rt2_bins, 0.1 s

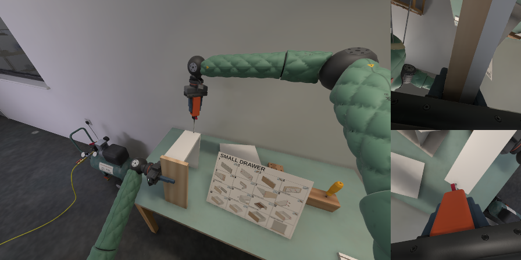R 792 -1 434, -11 5 -99, -42 90 10, 42. L 525 100 204, -35 -94 0, 93 -35 -12, 33. Base. Camera 146 0 802, 78 0 -62, 0 -100 0

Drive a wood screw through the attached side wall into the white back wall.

0 128 128 128 128 128 128 181 128 128 128 128 128 128 255 128 128 128
